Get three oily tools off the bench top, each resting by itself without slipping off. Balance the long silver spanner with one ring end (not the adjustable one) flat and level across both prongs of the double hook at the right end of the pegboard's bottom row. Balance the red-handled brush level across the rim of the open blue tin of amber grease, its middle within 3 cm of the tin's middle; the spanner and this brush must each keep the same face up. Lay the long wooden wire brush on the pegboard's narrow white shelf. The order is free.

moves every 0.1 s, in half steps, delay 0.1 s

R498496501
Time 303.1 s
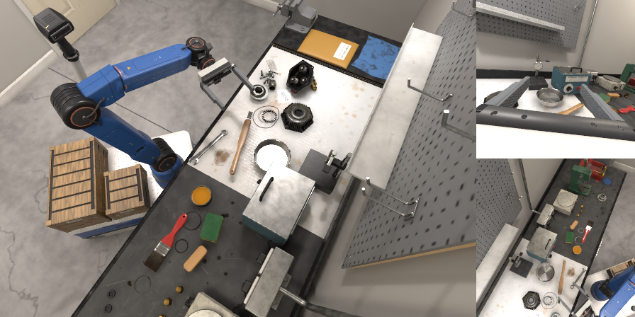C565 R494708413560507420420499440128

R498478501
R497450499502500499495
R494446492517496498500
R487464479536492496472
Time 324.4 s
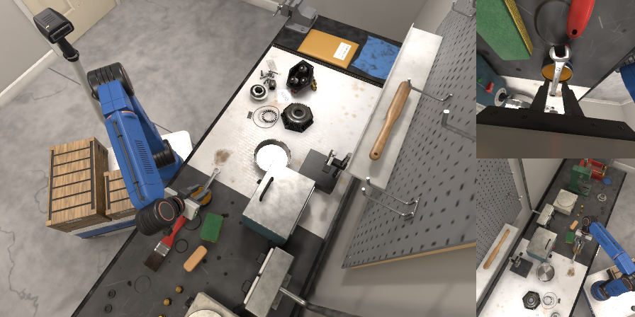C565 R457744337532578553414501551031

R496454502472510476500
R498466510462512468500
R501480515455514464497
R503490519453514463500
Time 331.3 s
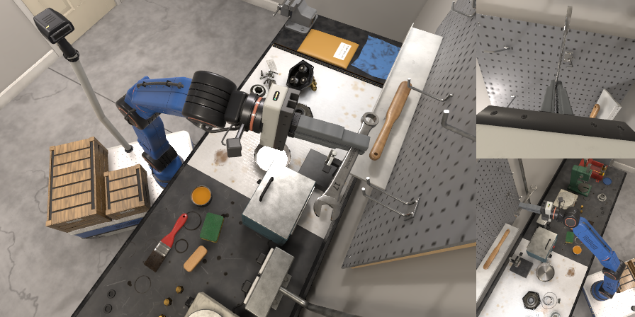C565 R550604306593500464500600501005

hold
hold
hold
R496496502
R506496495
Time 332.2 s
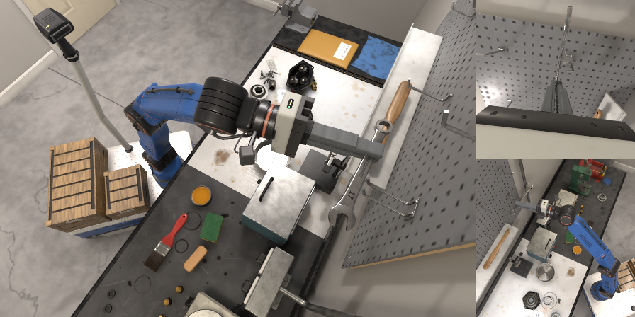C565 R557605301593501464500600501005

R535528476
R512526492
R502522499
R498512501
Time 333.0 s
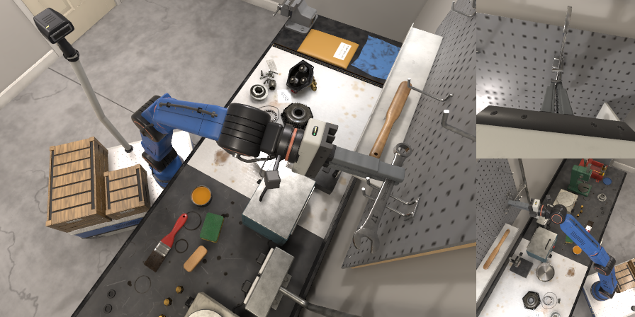C565 R565613296593500464500600500005

hold
R496498502500500500521
hold
hold
hold
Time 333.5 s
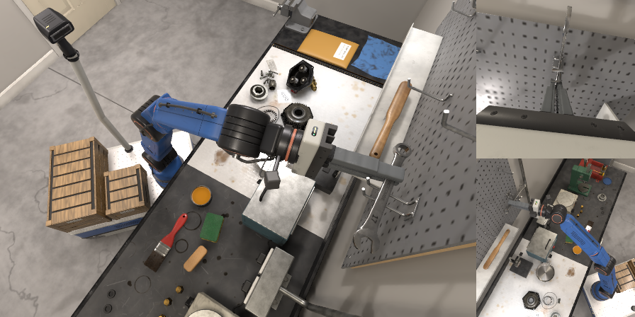C565 R565613296594499465500600499016

hold
R496494502
hold
hold
hold
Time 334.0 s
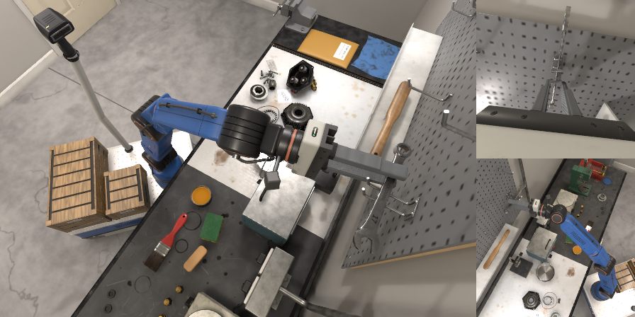C565 R565613295593500464500600499026

hold
hold
R497494504
R496492504
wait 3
R471496510
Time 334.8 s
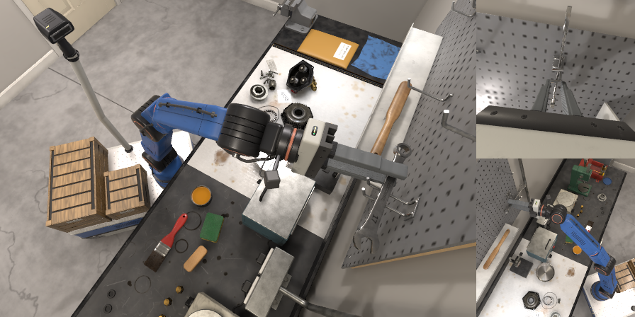C565 R564613296593500464500600500026

R445496519
R420496529500502504500
R417514526501504511500
R405532520501506520500
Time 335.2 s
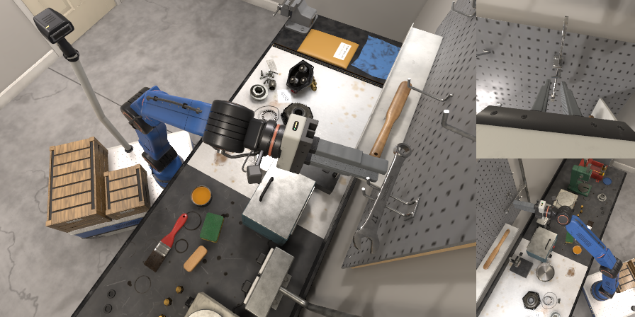C565 R553614300593501464498600499026

R400550514501510529507
R400562510499514534500
R400568505500516536513
R402572504502516535500
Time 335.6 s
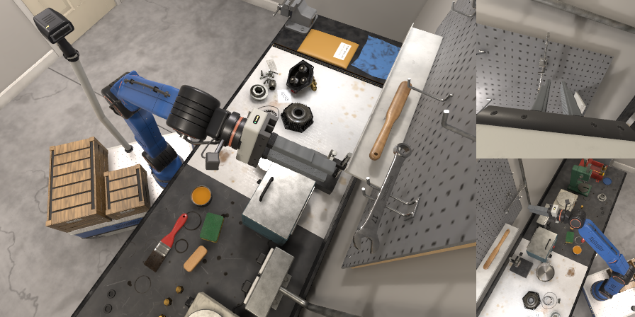C565 R535624302589516458482598500028

R405574503502516535507
R406576500502516535500
R405576498501516533506
R406578500503516532500
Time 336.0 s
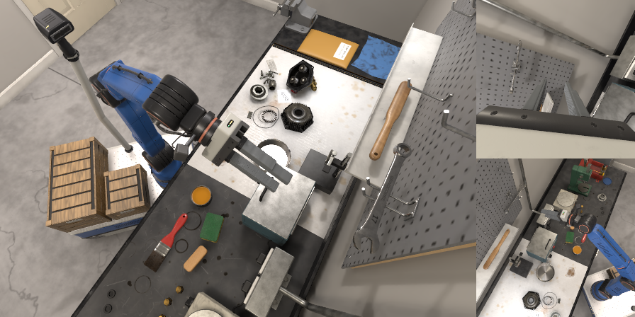C565 R513642302576539447457590505052

R406578500504516534506
R408578499504518534500
R408580499502518535507
R408580499502516535500
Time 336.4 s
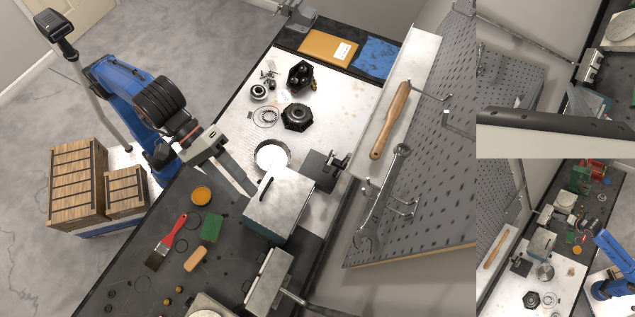C565 R496658302560554441440579511058

R409580496504516534506
R411580495503518532500
R411580495504518534504
R411580495504518534500
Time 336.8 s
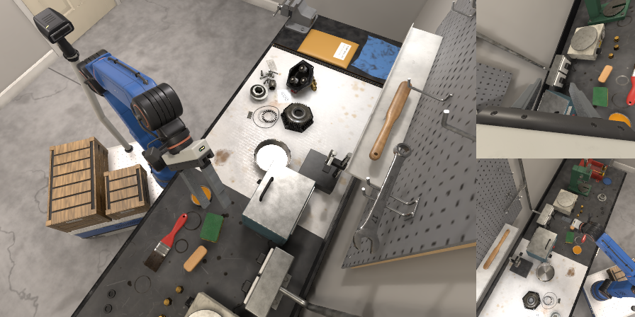C565 R477676301539566436425563520071

R412582495504518534500
R412582495504516534500
R412580495502516535500
R414582494502518535500
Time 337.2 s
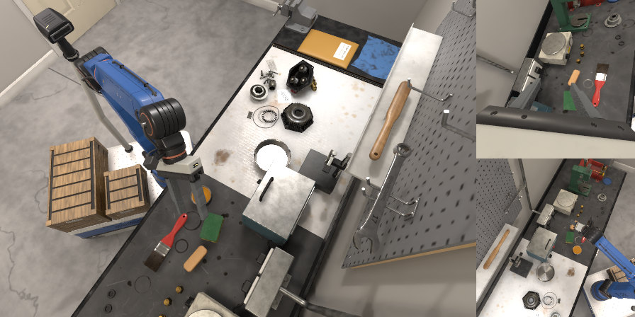C565 R459694300514574434415543531075

R416584493504518534503
R420584491504518536500
R422584492504516536500
R429584488504514534500
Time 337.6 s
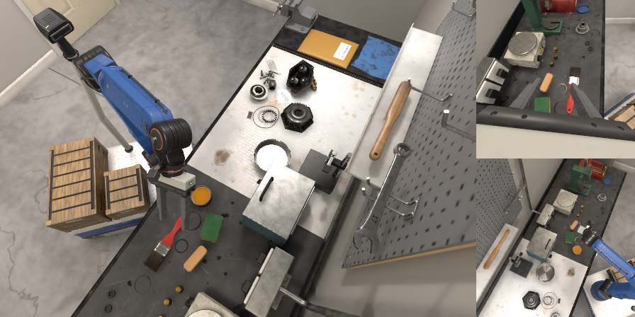C565 R441712298487576436412521543075

R437582485504514530500
R454580478501510520500
R468576476501504511500
R479562479
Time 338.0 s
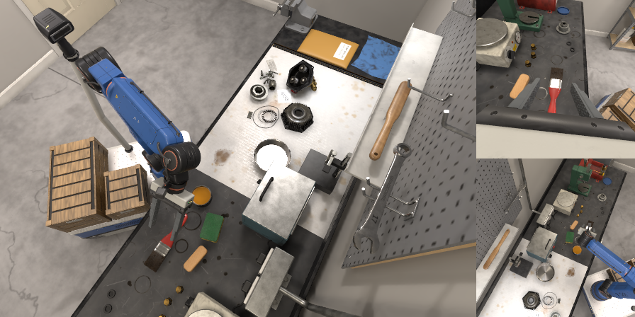C565 R427733294465572440414501551078

R487548482
R493524490
R496506497
hold
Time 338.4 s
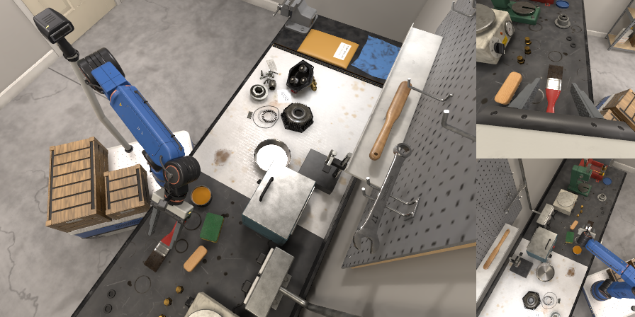C565 R425742291464572440414500551078

hold
hold
hold
R500498500
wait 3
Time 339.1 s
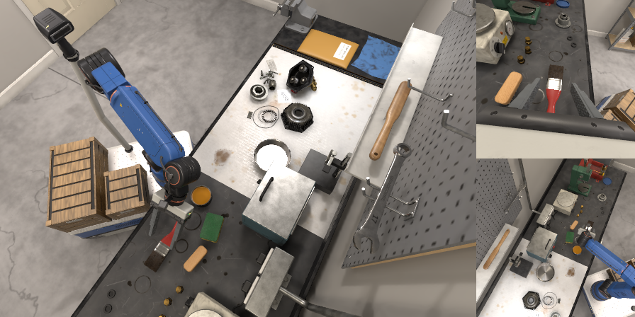C565 R425742291464572440414500551078

R493512495
R488530486
R485544479
R484546477
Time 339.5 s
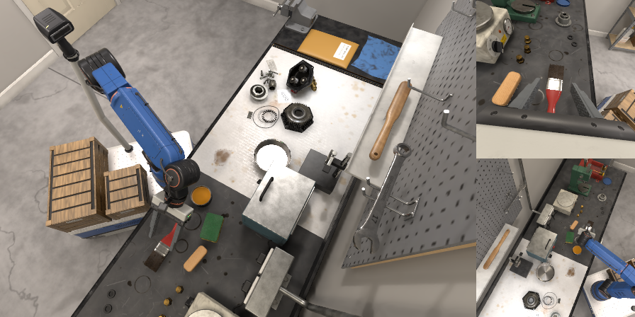C565 R424745289464572440414500551078

R486538480
R488524486
R492510493
hold
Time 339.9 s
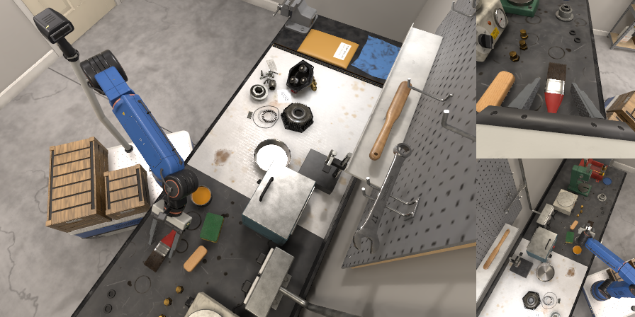C565 R422754285464572440414500551078

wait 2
R498496501500500500460
R498496501500500500460
R498496501500500500460
R499496503500500500460
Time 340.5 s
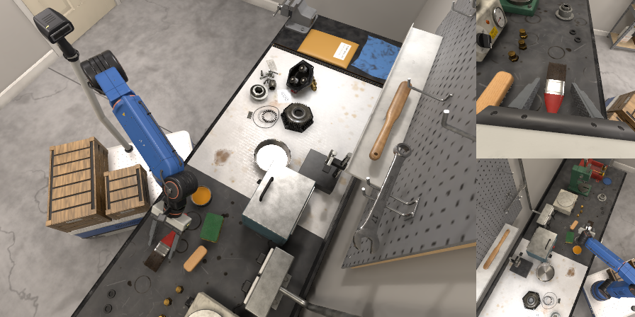C565 R421755284464572440414500551073

R497496504499500498460
R496496502499500498490
R498496501500500500490
R500496500500500500490
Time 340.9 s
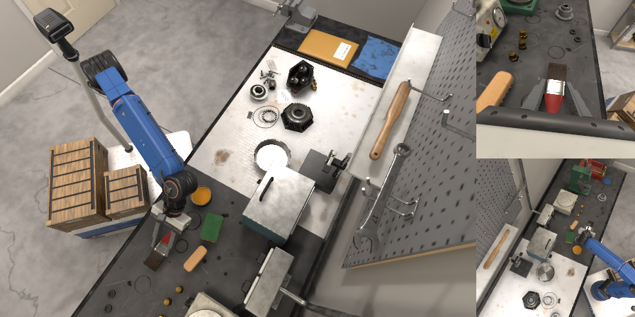C565 R421755284465572440414500551050

R498496501
hold
hold
hold
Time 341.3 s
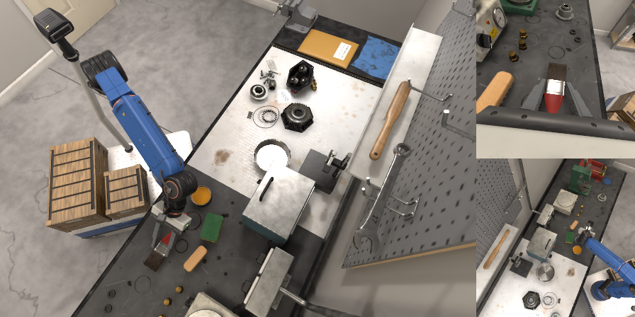C565 R421755284464572440414500551050

hold
R498468501
R501440506
R517430530
R536438554
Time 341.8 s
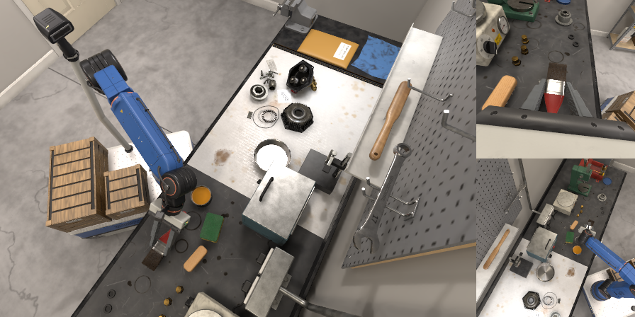C565 R423745287465572440414500551050

R549460576
R555484589
R560498593
R562502592
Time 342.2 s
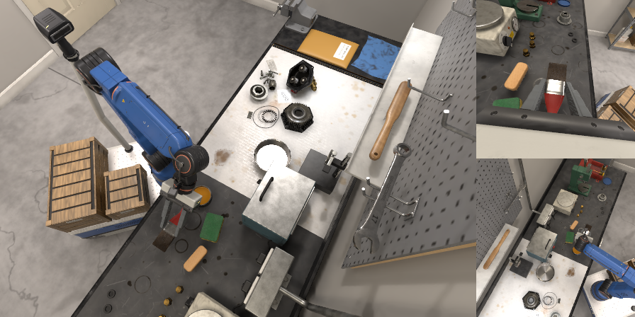C565 R433741302464571439414501551050

R560502593
R558500589
R548500574
R534500555
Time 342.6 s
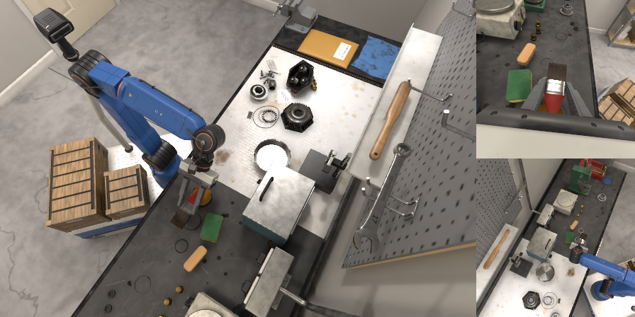C565 R447741320465571439414501551050

R517500530
R504498512
hold
hold
R500508504
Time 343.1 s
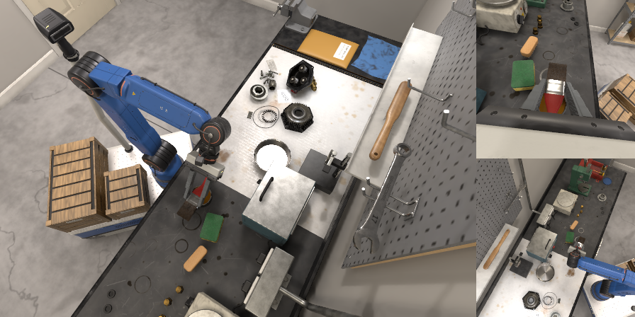C565 R450742325465572440414500551050

R501520506
R501524506
R500518504500500500524
R499508503
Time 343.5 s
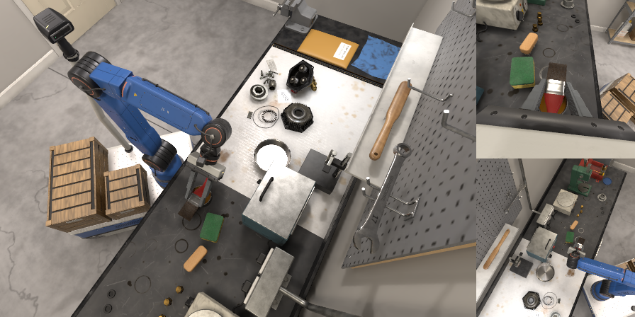C565 R451746326465572440414500551050

R498500501
hold
hold
hold
R502474508
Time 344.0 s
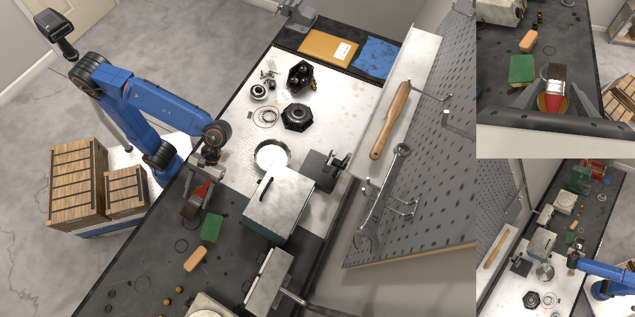C565 R451747326464572440414500551074

R507448519500500500509
R514428529
R517418534500500500522
R520412539
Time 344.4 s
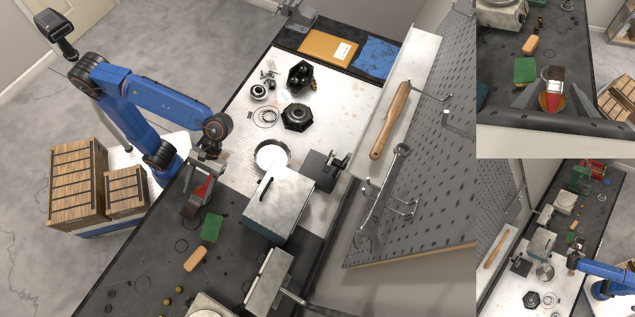C565 R453739330465572440414500551074

R522412540500500500514
R518428536
R513448525
R504472513
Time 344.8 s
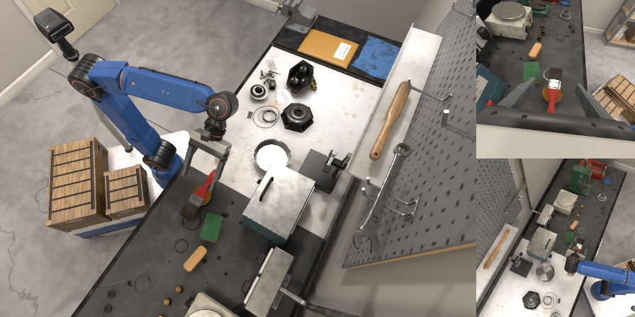C565 R457722338465572440414500551103

R500488504
hold
hold
hold
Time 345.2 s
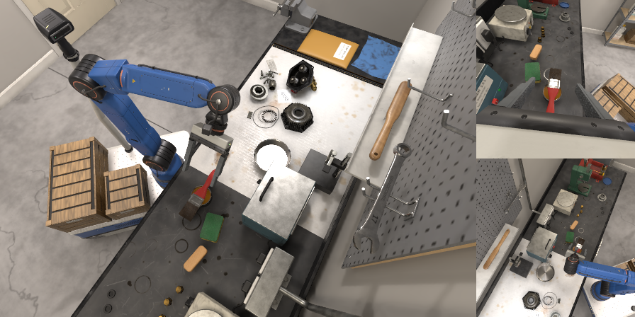C565 R458718339464572440414500551103

hold
hold
hold
hold
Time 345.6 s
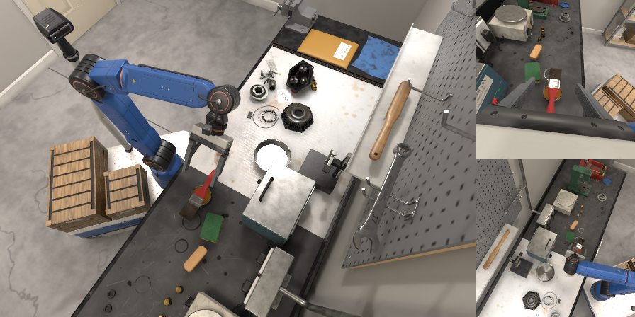C565 R458718339464572440414500551103

hold
hold
hold
hold
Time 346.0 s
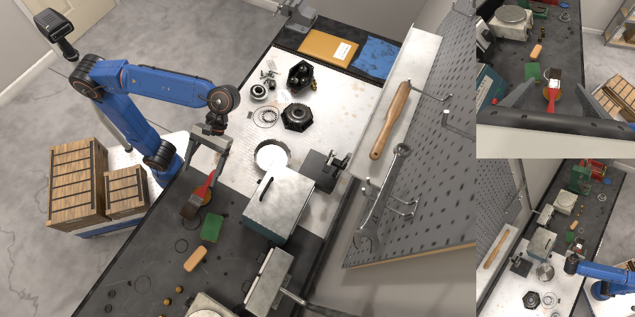C565 R458718339464572440414500551103

done
